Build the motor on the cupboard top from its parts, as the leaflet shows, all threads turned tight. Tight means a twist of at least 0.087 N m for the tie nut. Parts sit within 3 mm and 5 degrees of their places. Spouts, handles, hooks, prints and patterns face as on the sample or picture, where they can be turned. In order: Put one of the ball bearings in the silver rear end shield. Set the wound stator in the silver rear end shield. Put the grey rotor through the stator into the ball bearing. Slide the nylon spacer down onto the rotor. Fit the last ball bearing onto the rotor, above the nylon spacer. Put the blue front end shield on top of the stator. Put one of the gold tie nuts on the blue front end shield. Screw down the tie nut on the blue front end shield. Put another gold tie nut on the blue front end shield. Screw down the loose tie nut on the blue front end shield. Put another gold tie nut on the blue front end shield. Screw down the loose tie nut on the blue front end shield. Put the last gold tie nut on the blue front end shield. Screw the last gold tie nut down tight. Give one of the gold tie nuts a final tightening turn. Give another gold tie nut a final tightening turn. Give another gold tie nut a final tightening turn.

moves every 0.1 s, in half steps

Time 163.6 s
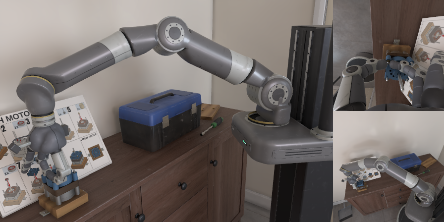C518 R414609434500600500418501558005t500485658i530619662m500513660r470622660e501513470

R500500500500406500500t500499500i500503497r500502498
R500500500500402500500t500502500i500505495m500498500r500503497
R500500500500402500500t500506500m500495500e491508525
R500500500500402500500m500495500e485518543
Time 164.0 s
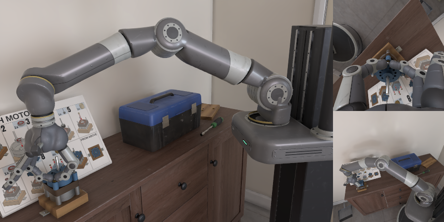C518 R414609434500600500401500485003t500486659i530619662m500512661r470624657e500514474

Rt500502498m500498498
R500502502500528500500t500504496i500503497m500494495r500497503e506492483
R500502502500584500500t500506495i500499501m500490493r500494505
R500500500500598500500t500507495i500495504m500488493r500493506
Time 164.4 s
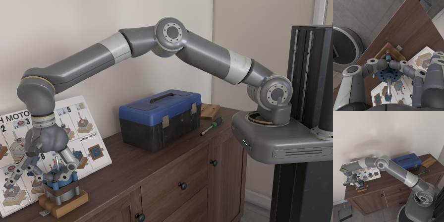C518 R414609434500600500401500511002t500486658i530617663m500512660r470621660e500514474

R500500502500598500500t500505497i500497502m500491496r500496503
R500500502500598500500t500501499i500501499m500497499r500502498
R500500502500590500500t500499500m500501500r500505496
R500500500500522500500t500498500i500501500m500502500
